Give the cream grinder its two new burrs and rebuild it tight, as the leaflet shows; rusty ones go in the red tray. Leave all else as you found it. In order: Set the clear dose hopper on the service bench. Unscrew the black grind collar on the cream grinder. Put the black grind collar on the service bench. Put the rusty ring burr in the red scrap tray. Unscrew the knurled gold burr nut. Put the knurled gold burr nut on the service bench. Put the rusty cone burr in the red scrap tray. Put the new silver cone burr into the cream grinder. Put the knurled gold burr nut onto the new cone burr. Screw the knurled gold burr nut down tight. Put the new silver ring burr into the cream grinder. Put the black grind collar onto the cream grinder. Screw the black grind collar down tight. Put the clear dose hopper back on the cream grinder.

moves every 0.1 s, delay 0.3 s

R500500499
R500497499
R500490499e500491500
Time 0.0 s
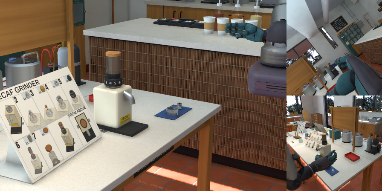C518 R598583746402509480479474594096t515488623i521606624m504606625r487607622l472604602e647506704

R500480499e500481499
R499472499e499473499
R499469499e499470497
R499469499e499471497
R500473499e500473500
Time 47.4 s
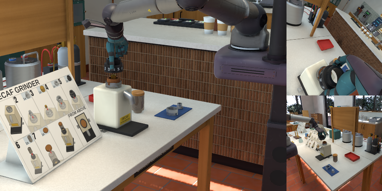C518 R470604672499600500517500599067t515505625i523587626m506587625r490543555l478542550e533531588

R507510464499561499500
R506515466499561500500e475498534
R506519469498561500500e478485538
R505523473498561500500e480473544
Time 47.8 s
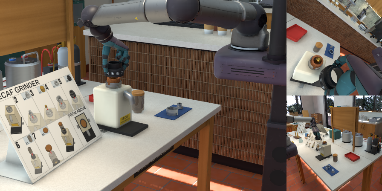C518 R471605658499600501578500563067t515505625i523587626m506587625r490543555l478542550e526539592

R505527476498561500500e484474541
R504531479499562501500
R504534482499562501500
R503536485499562501500
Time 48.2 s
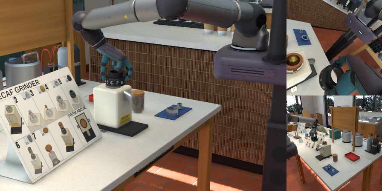C518 R473611647500600501600500496067t515505625i523587626m506587625r490543555l478542550e519536604

R503537487499562501500
R503537490499562501500
R503538491499562501500
R503538493499562501500
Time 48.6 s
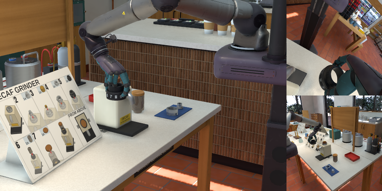C518 R473623641500600501573501431067t515505625i523588626m506587625r490543555l478542550e516533612

R502538494500562501500e503500494
R502538494500562501500e505501489
R502539494500561501500e506503486
R503538494500558501500e507504484
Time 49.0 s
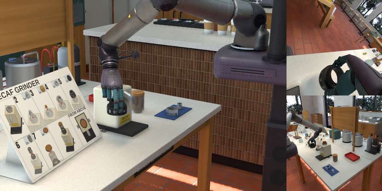C518 R474636637501600500509500400067t515505625i523588626m506587625r490543555l478542550e516532613

R504537496501553501500e507507483
R504530498501541501500e506508485
R504522499501527501500
R503512500501515500500
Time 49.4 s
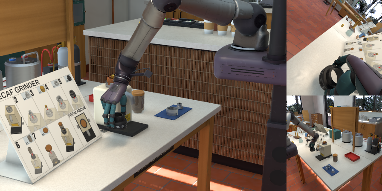C518 R474649634501600499442500418067t515505625i523587626m506587625r490543555l478542550e517533609

hold
R501501501500502500500
hold
hold
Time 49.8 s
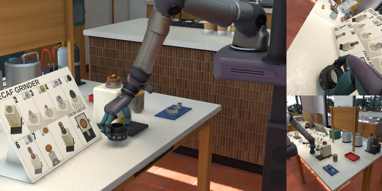C518 R474658633500600500416500446067t515505625i523587626m506587625r490543555l478542550e519536605

hold
R502503500
R502507500
R501512500
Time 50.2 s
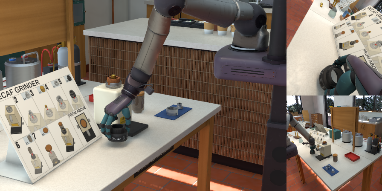C518 R474658634500600500415500448067t515505625i523587626m506587625r490543555l478542550e519536605

R501514501
R501513501
R501510501t500517499i500493500m500491499
Rt500506500i500498500m500497500
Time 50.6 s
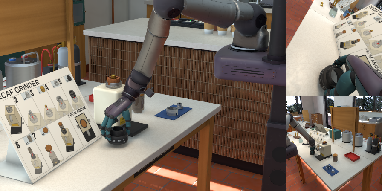C518 R474661633501600500415500448067t515505625i523587626m506587625r490543555l478542550e518538605

R502502500500499501500t500499500i500501500m500501500
R502500501t500497500i500503500m500503500
Rt500495500i500505500m500505500
Rt500492500i500509500m500511500r500498504l501499504
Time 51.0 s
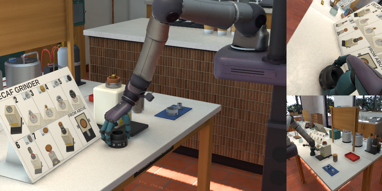C518 R474664633500600500415500448069t515504624i524588626m506588625r490543555l478542550e517541606

R501499500t500494500i500507500m500508500r500499503l500499503
Rm500504500r500498506l501498505
Rl500499502
R501495500l500500502
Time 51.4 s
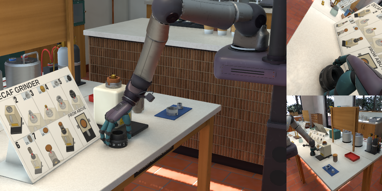C518 R474665634500600500415500447085t515497624i524596626m506597625r490542558l478541553e517542606

R501489501r500500502l500500502e503493497
R501478502r500500502e506483495
R501464503500501500500r500500502l501500502
R500450509500503500500t501505500i500496500m500495500r500500503l501499503
